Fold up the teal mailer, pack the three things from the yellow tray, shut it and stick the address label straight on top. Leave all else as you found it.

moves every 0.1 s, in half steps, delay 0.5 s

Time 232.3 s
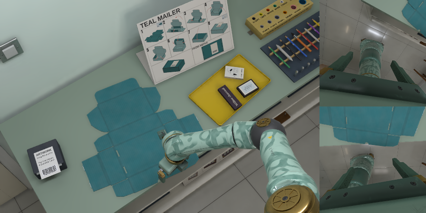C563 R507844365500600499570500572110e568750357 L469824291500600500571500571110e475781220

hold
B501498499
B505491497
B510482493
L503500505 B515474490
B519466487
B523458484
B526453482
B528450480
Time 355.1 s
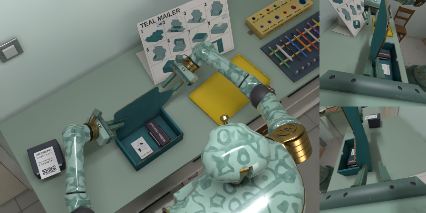C563 R500858451432556452440497580036e591827428 L458851413568555548556503417006e434827316

R448500477
R447500487
R465500497
hold
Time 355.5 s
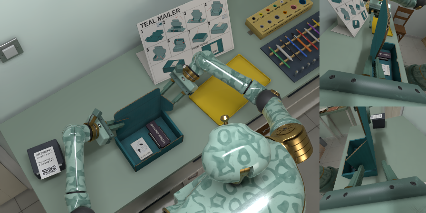C563 R498858440433556452440496580051e594831425 L459851413569555548555503417006e434827316

hold
R500500500500502500496
hold
R500500500500500500496
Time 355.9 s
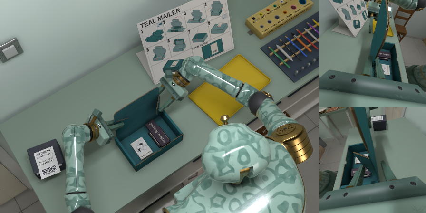C563 R488858435433556451440497580047e587832424 L458851413568555549556503417006e434827316

hold
R499500502500500500496
hold
R500500500500500500496
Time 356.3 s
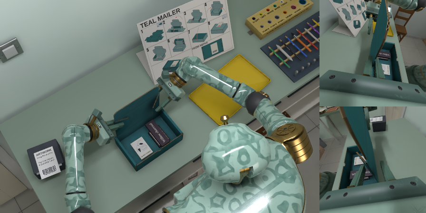C563 R487858435433556452440496580043e585832424 L458851413568555549556503417006e434827316

hold
R500500500500500500496
hold
R497500501500502500496
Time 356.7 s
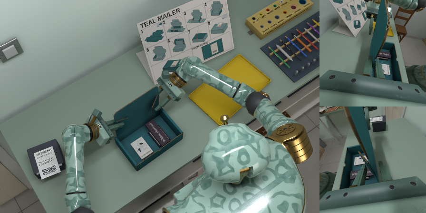C563 R487858435433556452440497580035e585832424 L458851413568555549557503418006e434827316

hold
R500500500500500500496
R500500500
R500500500500500500496
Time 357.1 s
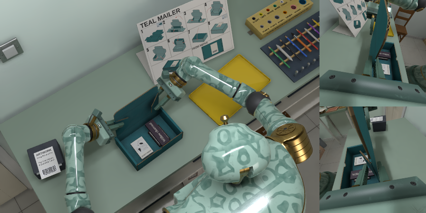C563 R487858435433556451440497580027e585832424 L458851413568555549557503418006e434827316

hold
R500500500500500500496
hold
R500500500500500500497
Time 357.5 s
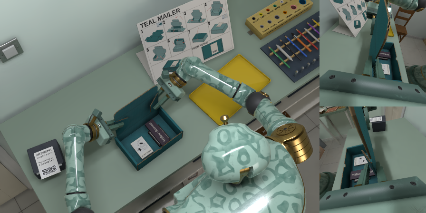C563 R487858435433556452440497580019e585832424 L458851413568555549557503418006e434827316

hold
R498500499500500500497
hold
hold
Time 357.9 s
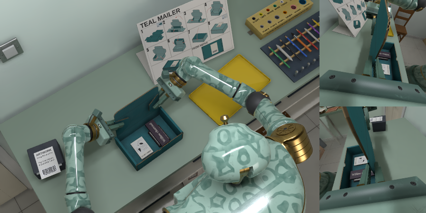C563 R487858435433556452440497580012e585832424 L458851413568555549556504417006e434827316

hold
hold
R501500496506504506500 L504510495504500508500
R504502493513504511500 L508510488511500512500
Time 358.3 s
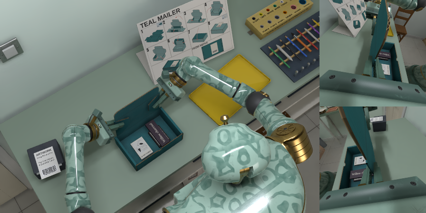C563 R487858435433556451439497579007e585832424 L458851413568555549556504417006e434827316

R508502488520502517500 L514512481518498516500
R511504487524502518500 L515514480521498519500
R511506487525502521500 L515516478525500521500e506520449
R509506486525502521500 L515518480524500522500
R509508486525502521500 L515520480522500522500
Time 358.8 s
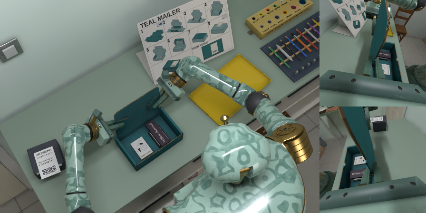C563 R487858434432556452439495579007e586832424 L458851413568555549556505417006e434827315

R509510486525500521500 L515520480523500520500
R509510486523500520500 L515520480523500520500
R509510486521500519500e522530457 L514520481521500519500
R508510488520500517500 L511520485520500517500
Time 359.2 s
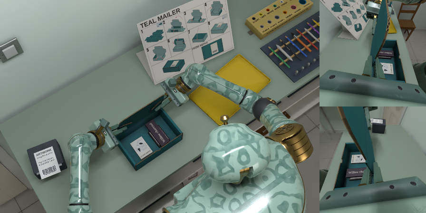C563 R489858432426555462441474577006e593837419 L461852409561554559554526420006e435831306

R506510489515500513500 L508518488515500513500
R504506495508502509500 L505514491508498509500
hold
hold
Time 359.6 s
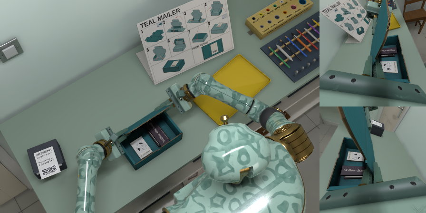C563 R491860429418550472447451569006e600843412 L464855405553550569549548427006e438836296

hold
R498502499496500501507
hold
R498498499
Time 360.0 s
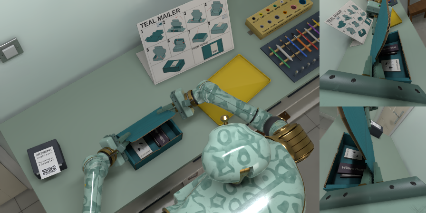C563 R492862427413545478452438562006e603847406 L466857403548545575544562435006e442839290

hold
R513500506500500500518
R534504517
R552506527500500500503
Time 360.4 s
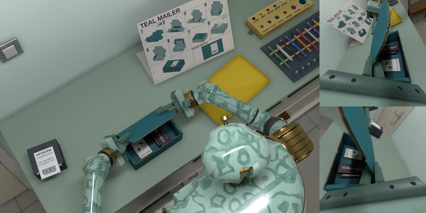C563 R493862427413544478452438562013e603847406 L466857403548546575544562435006e442840290

R556504535
R551492531499502497497
R541476522498504493500
R529452501495504484496
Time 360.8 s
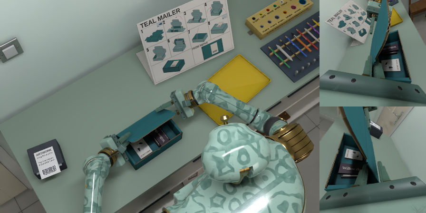C563 R493862427413544477452439563032e604847406 L466857403547546575544562435006e442840289

R518428483493506477500
R513412471490510472496e514446555 L500506500
R511408466491510470500e500440559
R507410464491510470496e484436562
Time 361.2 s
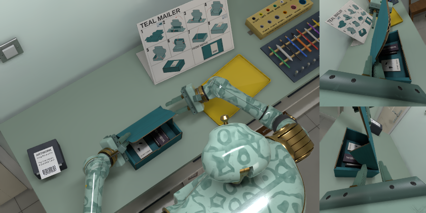C563 R504862434413545478452439563032e612844407 L466857403547546575544562435006e442840289

R499418462490508472500
R486434458492506479496
R468454454496504486500
R447476448499502491496
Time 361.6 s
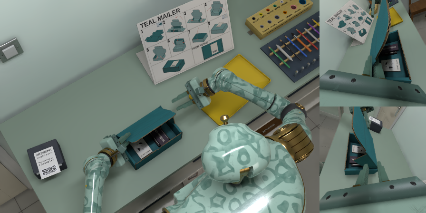C563 R509849431420556480447450569024e618835416 L466857403547546575544562435006e442840289

R430494442501502496500
R421504439504500501500e409524496
R416508440503500503500e406530485
R418508442503500503500
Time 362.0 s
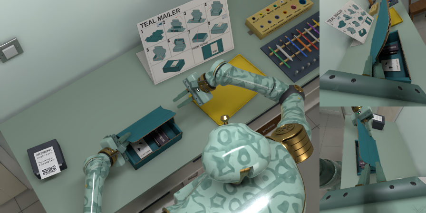C563 R509832423431570481444465575016e613823427 L466857403547546575544562435006e442839290

R423508444503500505500
R441508456503500503503
R466504475503500503500
R486502491501500503496
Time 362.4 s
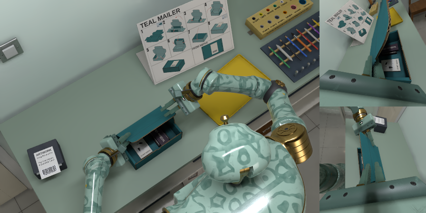C563 R496830412433572482443466575012e596823430 L466857403547546575544562435006e442840290

R497500497
R500500500500500500500
hold
hold
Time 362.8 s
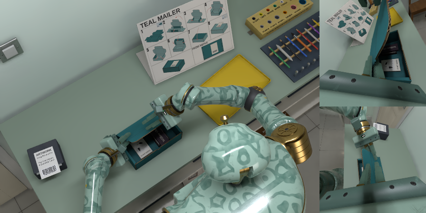C563 R480832400432571484444464574016e579827426 L466857403547546575544562435006e442840290

hold
R500498500500500500503
hold
R500500500500500500496
hold
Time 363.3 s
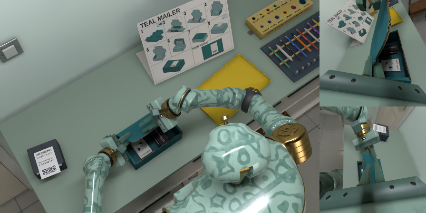C563 R478832399431571484444463574012e577827426 L466857403547546575544562435006e442840290

R501510496
R505528491500502500500
R506544487500502500521
R506550489
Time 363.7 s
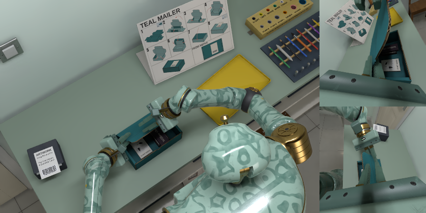C563 R478832399431571484444463574015e577827426 L466857403547546575544562435006e442840290

R501552498500500500519e516532476
R493554508e512528476
R486550519503500499497e506520481
R480548529
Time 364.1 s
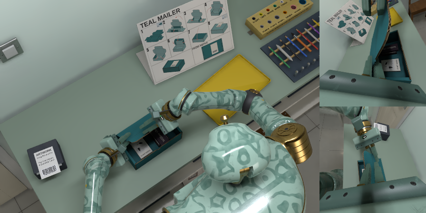C563 R479835398431571485445462575010e578829425 L466857403547546575544562435006e442839290

R484542524504502501500 L508504494504504499500
R495538509505502504500 L513512485513504506500
R504534495507502504500 L516520482521504513500
R507534492509502505500 L517524480524502516500
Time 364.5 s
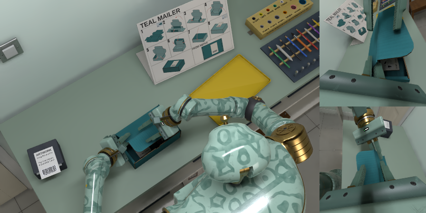C563 R479845398431571484445463575042e582835420 L466858403546547575543562435007e442840290

R504534493508500507504 L516524484524502516500
R504534495508500507500 L513526485522502517500
R503532497507500504500 L512524487520502515500
R503528497507502504500 L512524489519502514500
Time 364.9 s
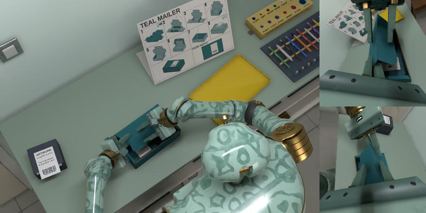C563 R477853400430570485445461574038e583838417 L466859402544543579540569439006e443841288

R501524498507502504503 L509522490517502512500
R501522498505500504500 L509520490513504511500
R497518501505500504500 L509518492512502508500
R497516503 L506518494510502507500
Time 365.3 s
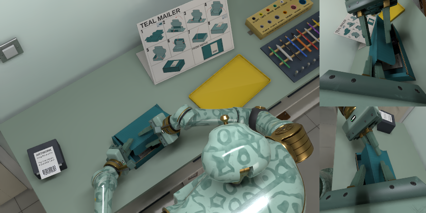C563 R478860398428569489447456572043e587842413 L468863399539534586530583454006e451845281

R497512501503502503500 L506514494506502506500
L506510495
hold
R497498503 L503506497499502497500
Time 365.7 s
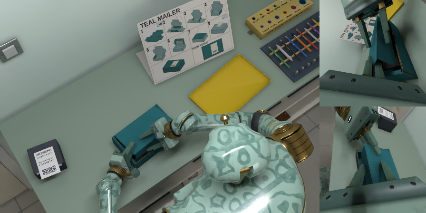C563 R479865397427567491448452570046e589844411 L470867398536526590521591465006e457848277

hold
hold
hold
R501500496501500503511 L505506497496502499517
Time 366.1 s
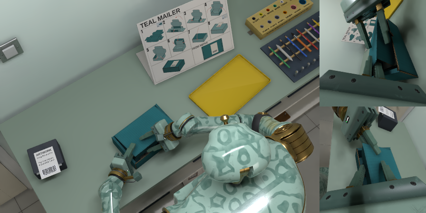C563 R479868397426567493448451570046e590845409 L470868398535522591517594470006e461850276

R507504492501500503520 L506508495
R508508488
R508508488500500500500 L501502498500502500497
R507504490 L500500500500502500490
L497498495
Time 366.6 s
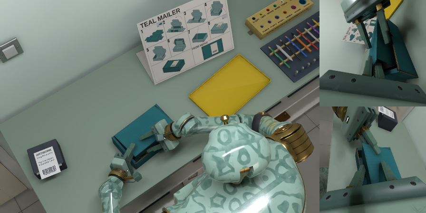C563 R479868397426567493448451570046e590845409 L470868398535522591518594471006e461850276

L488494471500500500509
L478486443
L472472428
R501502498 L472464430498500499500
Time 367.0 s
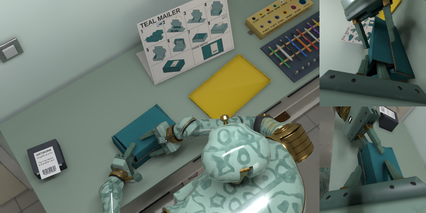C563 R480869395425566493449450570066e592846408 L470869397536523590518594470021e461850276

R504514495 L475468454485498493500
R507526492 L479478481471498487500
R507532490 L482486503460498481500
R507532492 L481494513454496479500e425456537
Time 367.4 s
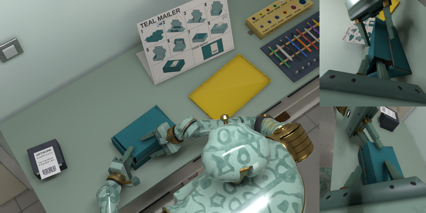C563 R481869395425566493449450570066e593847407 L468868391536523590518594470023e460847270

R504526495 L481496515450496478500e439468548
R503520497 L483498514450496478500
R501516498 L484496512450494478500
R503516499 L484494512450494478500
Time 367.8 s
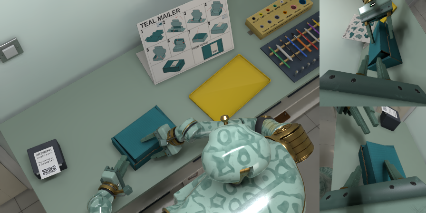C563 R482871394425566493449450570066e594847406 L463862381537530588522589460023e451837261

L484494512450496478500
L486494512450496478500
L484494512450496478500
L486492510450496478500
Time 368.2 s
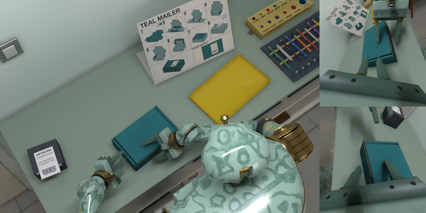C563 R482877393425566493449450570066e595849404 L459861384541553575536566434023e437829271

L486492510450496478500
L486492510454496479500
L491492508470498488500
L497496501489500496500
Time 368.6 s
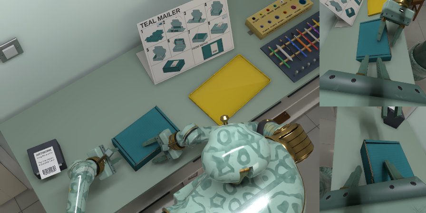C563 R482878393425565493449449569066e596849404 L455860386548569554546532417023e429824284

L501500498
hold
R503502499
R503472499
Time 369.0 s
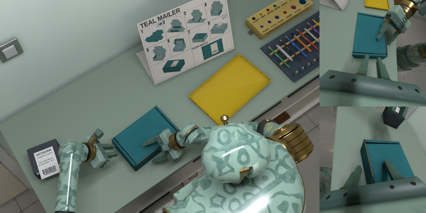C563 R482878393424565493449449569066e596849404 L452859388559575530551494414023e425819300

R501440503497500495490e485490514
R506428521493500489500
R516444541488498479483
R528464565481496469500
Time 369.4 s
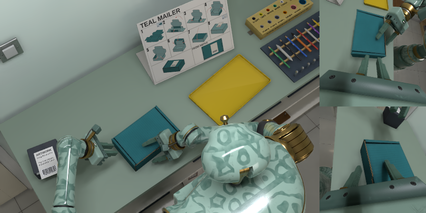C563 R482878393424565493449449569066e596849404 L452859389560576526551489415023e425818302

R537478583473494460482
R540484592470492455500
R542482593470492455487
R541480589472494457500
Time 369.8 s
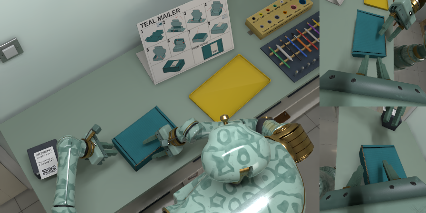C563 R483869394427568492447452571056e594847407 L452858389560576526551489415023e425818302

R536480579476494463500
R524486552485496474500
R511492525492498487500
R505498506
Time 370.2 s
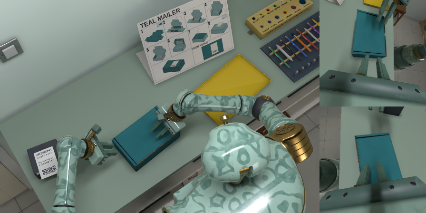C563 R490864410448582476435480574021e590833423 L452859389560576526551489415023e425818302

R502498501501500498503
R501498498500500500503
hold
R500500500
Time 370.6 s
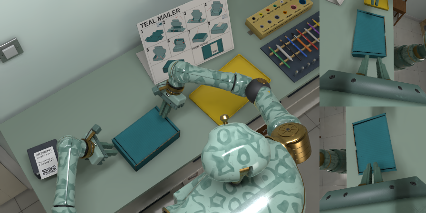C563 R497860426471587461431510572006e583820432 L452859389560576526551489415023e425818302

hold
hold
R501500498500500500503
R501500498500500500503
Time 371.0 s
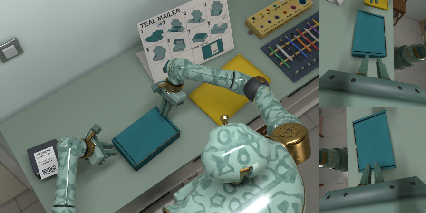C563 R498860427474587459431512571009e582819432 L452859389560576526551489415023e425818302

R501500498500500500495
hold
hold
R503498499
hold
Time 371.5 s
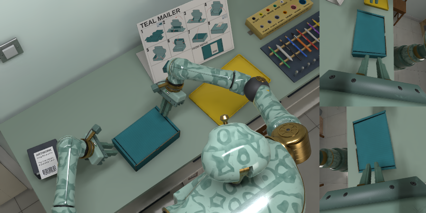C563 R497860427473587459431512571012e582819432 L452859389560576526551489415023e425818302

hold
hold
B496501500
B484505500
B470509500
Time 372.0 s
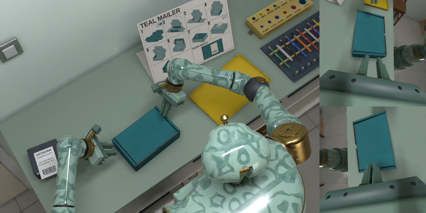C563 R498860426473587459431513571004e582819432 L452859389560576526551489415023e425818302

B461512500
B463511500
B476507499
hold
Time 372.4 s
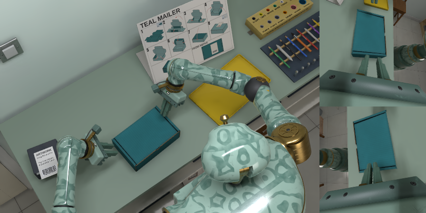C563 R498860426474587459431513571004e583819432 L452859388560576526551489415023e425818302

hold
hold
hold
hold
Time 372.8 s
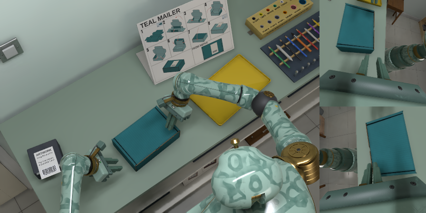C563 R503859410473587459431512571004e587819418 L457858372560576527551490415023e430818288

hold
hold
hold
hold
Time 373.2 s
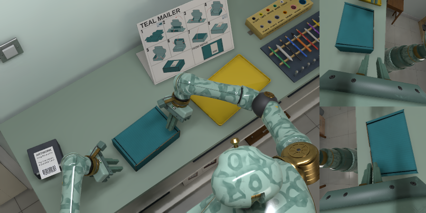C563 R503860411473587459431513571004e588819416 L457859373560576526551489415023e431818286

L459500489512498516503
L416502482521496534500
L397502476525494541500
L397502476527494542500
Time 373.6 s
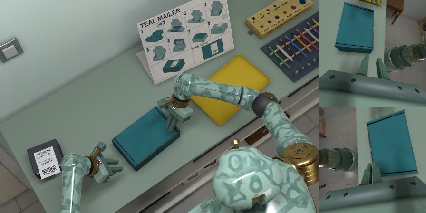C563 R503860410473587459431513571004e588819416 L457859373560576526551489415023e431818286

L397502476527494542500
L397500476525496541503
L398498476525496541500
L398498476525494541500
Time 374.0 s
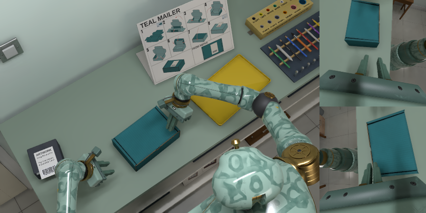C563 R503860410473587459431513571004e588819416 L446859370547581535553505415026e430817281

L397496476527494542500
L398496476527494542503
L400496477525494541500
L412496479522494536500
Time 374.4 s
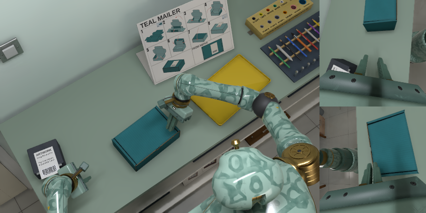C563 R503860410473587459431513571004e588819416 L424859365521583551549536421029e429814268

L442496486516496524500
L471498493509498511500
hold
hold
